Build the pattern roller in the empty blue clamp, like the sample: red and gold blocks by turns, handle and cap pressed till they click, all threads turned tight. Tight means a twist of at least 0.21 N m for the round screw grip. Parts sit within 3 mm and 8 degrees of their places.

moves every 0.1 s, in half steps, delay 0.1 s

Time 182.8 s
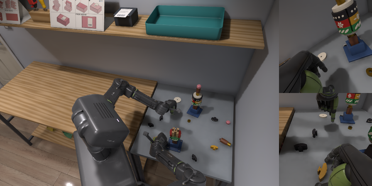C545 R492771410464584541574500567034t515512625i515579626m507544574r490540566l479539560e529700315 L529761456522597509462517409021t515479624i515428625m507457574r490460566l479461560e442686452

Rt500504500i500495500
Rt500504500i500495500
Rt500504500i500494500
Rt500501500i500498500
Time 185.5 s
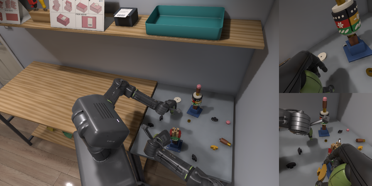C545 R501727390479584551592500538029t515515624i515574626m507544572r490540564l478539558e542688303 L529761456522597509462517409021t515479624i515428625m507457574r490460566l479461560e442686452

R576434489500572500500e490486535
R577466506500576500500e479498549
R571496519500572500500e471510554
R546518520500550500500
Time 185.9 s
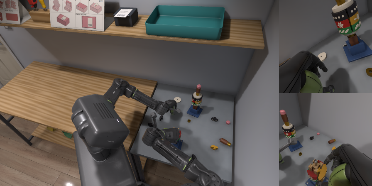C545 R518720391507584554599500487029t515515624i515574626m507544572r490540564l478539558e538687311 L529761456522597509462517409021t515479624i515428625m507457574r490460566l479461560e442686452

R519526512500526500500
R505518504
hold
hold
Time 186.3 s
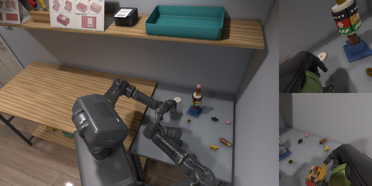C545 R521724393513584553597501475029t515515624i515574626m507544572r490540564l478539558e536690314 L529761456522597509462517409021t515479624i515428625m507457574r490460566l479461560e442686452

hold
R501504497501498497500
R502510496502498496500
R501510495
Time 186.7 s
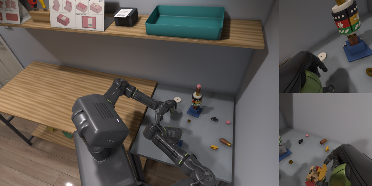C545 R522725393514583554597499476029t515515624i515574626m507544572r490540564l478539558e536690314 L529761456522597509462517409021t515479624i515428625m507457574r490460566l479461560e442686452

R500504496e497514495
R499504498500498500500e494520497
R499504498e494520497
hold
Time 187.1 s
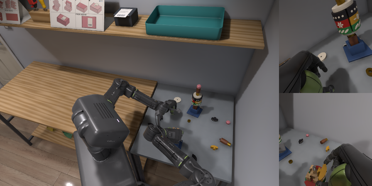C545 R522727393513583554597499477029t515515624i515574626m507544572r490540564l478539558e535694313 L529761456522597509462517409021t515479624i515428625m507457574r490460566l479461560e442687452

hold
hold
R498500497
R500502496
R500504496
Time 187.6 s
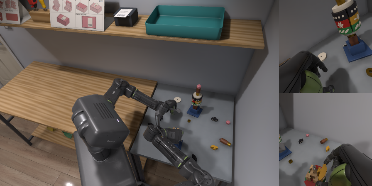C545 R522727393513583554597499477029t515515624i515574626m507544572r490540564l478539558e535694312 L529761456522597509462517409021t515479624i515428625m507457574r490460566l479461560e442687452

R498504497
R499506498
R499508498
R499516498e491520496
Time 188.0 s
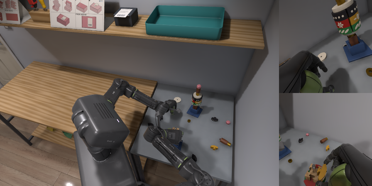C545 R522729393513583554597499477029t515515624i515574626m507544572r490540564l478539558e535695312 L529761456522597509462517409021t515479624i515428625m507457574r490460566l479461560e442687452

R498526497e485534490
R498530497e485534490
R501528497502500499500e486530492
R501518497e490520494
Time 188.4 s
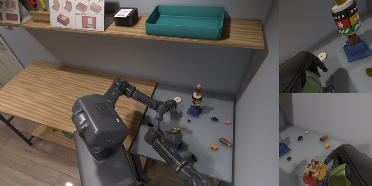C545 R522735393513583554597499477029t515515624i515574626m507544572r490540564l478539558e532702310 L529761456522597509462517409021t515479624i515428625m507457574r490460566l479461560e442686452

hold
hold
hold
Lt500507500i500493500
R498496497501502502500t500501500i500499500 Lt500512500i500488500
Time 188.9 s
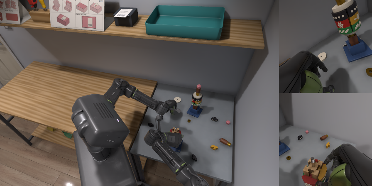C545 R522736393514583554597499477029t515515624i515574626m507544572r490540564l478539558e531703309 L529761456522597509462517409027t515482624i515424625m507457574r490460566l479461560e442686452

Rt500499500i500501500
R499494498500498500500t500496500i500504500
R507486496497484499500t500494500i500506500
R516476491496470500500t500497500i500507500m500500501r500500501l500500501 L500498496
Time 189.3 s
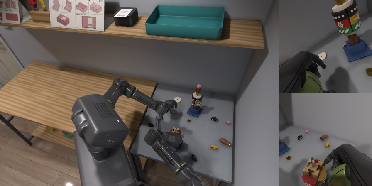C545 R522735393511583554598499481034t515512624i515577626m507544572r490540564l478539558e533702308 L528761456522597509462517409038t515490624i515416625m507457574r490460566l479461560e442686452

R523472480491448500500t501500500 L513496483500506500500
R525472474488430500500m500500502r500500501e561440414 L529496465498514501500
R524474470487424498500r500500501l501500501e557434405 L549494444497526502500
R521482467486422496500t500501500i500500499e542436409 L563496425497538502500
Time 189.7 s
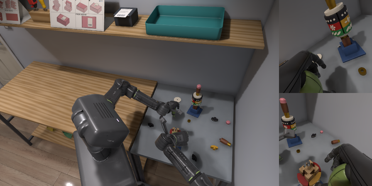C545 R527730388488588547596499527036t515512624i515582626m507544574r490540565l478539559e544691291 L535761450522597505452515413039t515490624i515416625m507457574r490460566l479461560e446687451

R519492468488420495500e531438418 L573498414495548503500
R516502468490420494500e523436432 L577498410495554503500
R515512466491422492500 L579500409495558503500
R513518467492424491500 L579500409493560504500e567490476
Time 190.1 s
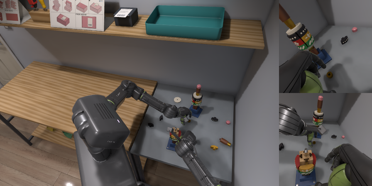C545 R530730381471592526565499576036t515512624i515582625m506544574r490540566l479539560e550678276 L552761430519598493422511438039t515490624i515416625m507457574r490460566l479461560e457688447

R511524471492430491500 L570502416494556506500e570480474
R511524475495438491500e506450506 L561500426496552505500
R508526477497446490500e502476508 L555502434498548504500
R504528479500452491500e499508503 L547500441497542502500
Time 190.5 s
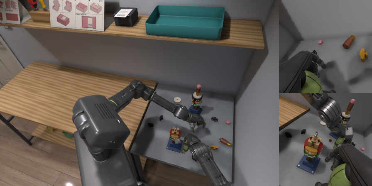C545 R533736375470595508524499597036t515512624i515582625m506544574r490540566l479539560e551668275 L565763414510598484404505473039t515490624i515416625m507457574r490460566l479461560e472683441

R500534479500456493500e497530502 L541500447498540504500e556490461
R501534481500458493500e494550501 L538502450500538504500e551504457
R500534484500458493500e489566501 L540504449499538503500
R496540484500460493500e487566505 L538508450499538503500
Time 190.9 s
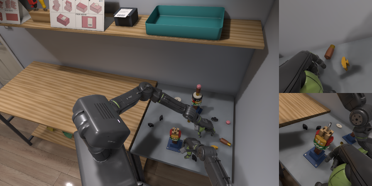C545 R534744371474597499493499600036t515512624i515582625m506544574r490540566l479539560e550678275 L574764403501598480400501502039t515490624i515416625m507457574r490460566l479461560e483683432

R495544487500464493500e488548511 L537508451500540504500
R495544487500464493500 L532512452500540504500
R495540491501468495500 L524518457499530503500
R493538492501476495500 L514524469500516500500
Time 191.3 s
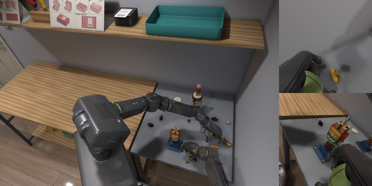C545 R533754369479598493467499594036t515512624i515582625m506544574r490540566l479539560e547687278 L582767392493598480404499528039t515490624i515416625m507457574r490460566l479461560e492692416

R494522497502486496500 L506516483502506499500
R496506500 L500504493
hold
L497496502500500500500
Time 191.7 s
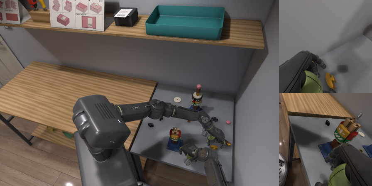C545 R532757369481598493461499592036t515512624i515582625m506544574r490540566l479539560e546689279 L583769390492598480405499531039t515490624i515416625m507457574r490460566l479461560e494694411

hold
R499498498
hold
hold
L495496499
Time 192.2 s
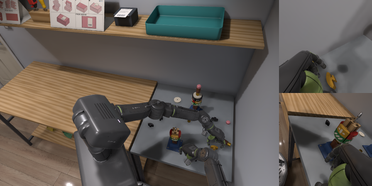C545 R533757368481598493461499592036t515512624i515582625m506544574r490540566l479539560e546689279 L583769390492598480405499531039t515490624i515416625m507457574r490460566l479461560e494694410

L493494500
hold
hold
hold
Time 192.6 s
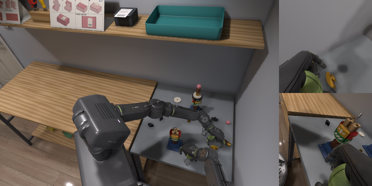C545 R533757368481598493461499592036t515512624i515582625m506544574r490540566l479539560e546689279 L583769390492598480405499531039t515490624i515416625m507457574r490460566l479461560e494694411

L496506498t500497500i500502500
L496514498m500500499r500500499l500500499
L495516499t500497500m499500500r500501500
L496510500t500498500i500501500m500500499r500500499
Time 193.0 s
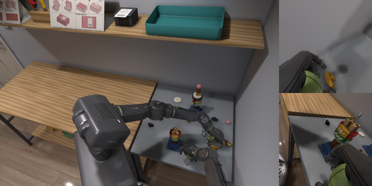C545 R533757368481598493461499592036t515512624i515582625m506544574r490540566l479539560e546689279 L583772390492598480405499531035t515488624i515418625m506457574r490460565l478461559e495695409

Lt500499500i500502500m500499500r500500501
L496498498r500499500
Li500501500m500500501r500500501l500500501
Lt500501500
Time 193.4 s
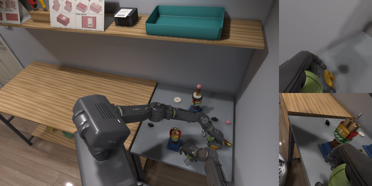C545 R533757368481598493461499592036t515512624i515582625m506544574r490540566l479539560e546689279 L583773390492598480405499531034t515487624i515419625m506456574r490460566l478461559e495696407

Lt500495500i500505500
hold
Li500505500l501500500
Lt500496500i500505500
Lt499500500i500501500
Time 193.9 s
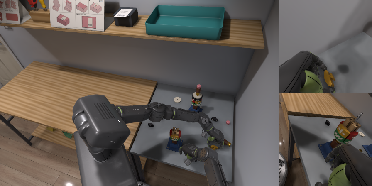C545 R533757368481598493461499592036t515512624i515582625m506544574r490540566l479539560e546689279 L583773390492598480405499531027t515483624i515425625m506456574r490460566l479461560e495696407

Lm500500499r500500499l500500499
L495494499t501500500
L489478501t501498500i500501500m500500498r500500498
L481458506
L467434514499500498500t500498500l500500499
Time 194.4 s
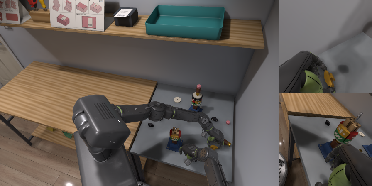C545 R533757368481598493461499592036t515512624i515582625m506544574r490540566l479539560e546689279 L582770390492598480405499531028t515483624i515424625m506456573r490460565l479461559e492693414

L452416521i500502500
L438408529
L432406534
L424408536500498500500
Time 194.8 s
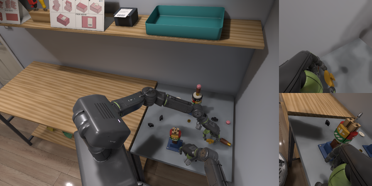C545 R533757369481598493461499592036t515512624i515582625m506544574r490540566l479539560e546689279 L571753396493598480405500531027t515483624i515424626m506456572r490460564l479461558e480681435

L419414535
L412420532499498503500
L407424528499496503500e419452551
L402432522t499499500
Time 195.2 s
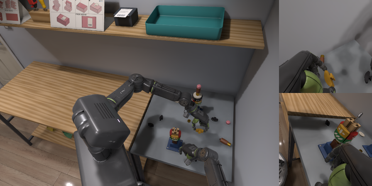C545 R533757369481598493461499592036t515512624i515582625m506544574r490540566l479539560e546689279 L554735404494598480404499528027t515483624i515424626m506456572r490460564l479461558e462670449

L396442516498498501500
L397456508498498501500
L403470500501498502500t500498500
L426488496
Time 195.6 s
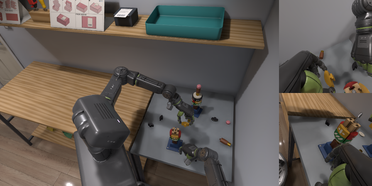C545 R532757369481598493461499592036t515512624i515582625m506544574r490540566l479539560e546689279 L532725407494598480403500526027t515483625i515425626m506456572r490460564l479461558e441665456

L453502495
L479504496
L494500497
hold
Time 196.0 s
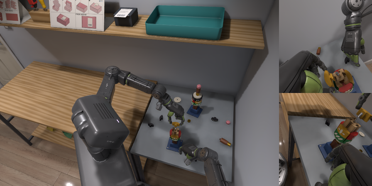C545 R533757369481598493461499592036t515512624i515582625m506544574r490540566l479539560e546689279 L524725406494598480403499526027t515483625i515425626m506456572r490460564l479461558e436666456

hold
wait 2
L501498497
hold
L501500497
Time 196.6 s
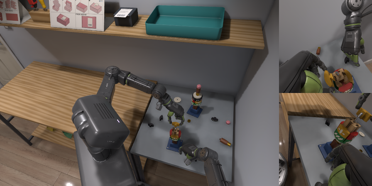C545 R532757369481598493461499592036t515512624i515582625m506544574r490540566l479539560e546689279 L524725406493598480403499526027t515483625i515425626m506456572r490460564l479461558e436666456

L501498497
hold
hold
L501504497497498502500
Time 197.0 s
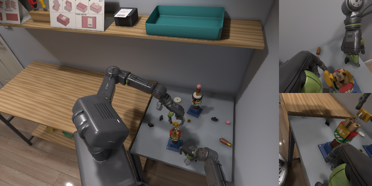C545 R533757369481598493461499592036t515512624i515582625m506544574r490540566l479539560e546689279 L524725406493598480403499526027t515483625i515425626m506456572r490460564l479461558e436666456

L502510496495498503500
L501510495
L500506496
L498504497
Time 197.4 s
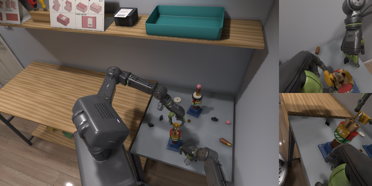C545 R533757369481598493461499592036t515512624i515582625m506544574r490540566l479539560e546689279 L524727406492597478403498525027t515483625i515425626m506456572r490460564l479461558e437667456

L498504497e503494501
hold
hold
hold
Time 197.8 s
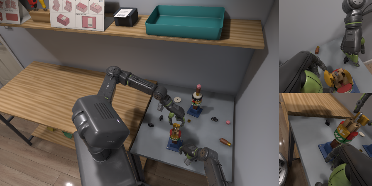C545 R533757369481598493461499592036t515512624i515582625m506544574r490540566l479539560e546689279 L524728406492597478403498525027t515483625i515425626m506456572r490460564l479461558e437666456

hold
L496500498
L496502498
L499504498
L499506498
L499508498
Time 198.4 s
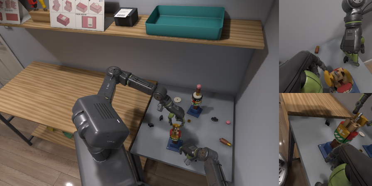C545 R533757369481598493461499592036t515512624i515582625m506544574r490540566l479539560e546689279 L524729406492597478403498525027t515483625i515425626m506456572r490460564l479461558e437666456

L498516497
L500526496501500502500
L500530496
L498528497t501499500
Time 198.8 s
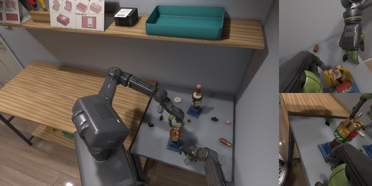C545 R532757369481598493461499592036t515512624i515582625m506544574r490540566l479539560e546689279 L524734406491597478403497525027t515483625i515425626m506456572r490460564l479461558e439668456

L497516499
L499504498
hold
hold
Li500501500
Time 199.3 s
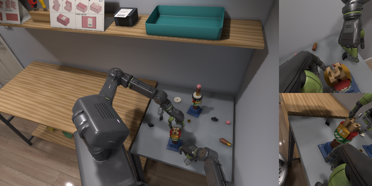C545 R532757369481598493461499592036t515512624i515582625m506544574r490540566l479539560e546689279 L524737406491597478403497525027t515483625i515424626m506456572r490460564l479461558e439669456

Lt499500500i500501500
L498496497t500502500i500498500
R495498496 L501492497t500505500i500495500
R481492490 L511480503t500508500i500491500m500500501
R462484482 L529470506t500506500i500493500r500500501l500500501
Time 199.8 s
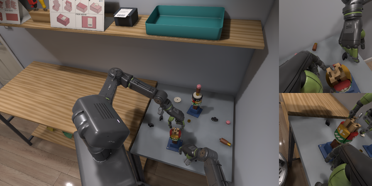C545 R531756368481598493461499592036t515512624i515582625m506544574r490540566l479539560e547689278 L525735406491597478403497525035t515488625i515419626m506456572r490460564l479461558e439669456

R433476471e508474477 L564470503m500500501r500500502
R411470461 L596482491500498500500m500500501
R402466457 L613500472498490501500
R407468459498500501500 L613518456496480500500l501500501
